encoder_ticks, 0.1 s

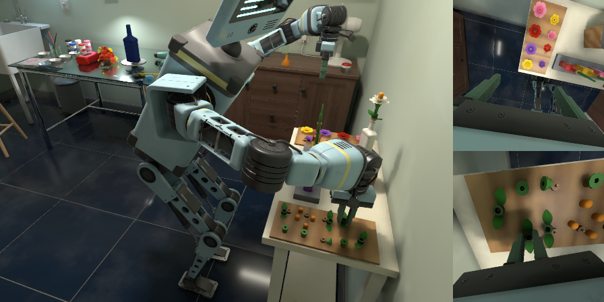R joints 122 39 -106 87 92 -76 130, 569 -242 812, -1 -1 -100, -99 -13 1, 17. L joints 142 60 -83 111 -69 110 -125, 432 305 1079, 0 0 -100, -1 -100 0, 110. Torso joints 364. Base. Camera 429 -973 1479, -25 80 -55, 95 31 1
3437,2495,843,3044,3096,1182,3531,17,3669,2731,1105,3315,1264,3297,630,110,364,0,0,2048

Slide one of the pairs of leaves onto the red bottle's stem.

3472,2495,835,3056,3119,1168,3531,12,3670,2731,1106,3315,1264,3298,630,110,364,0,0,2048
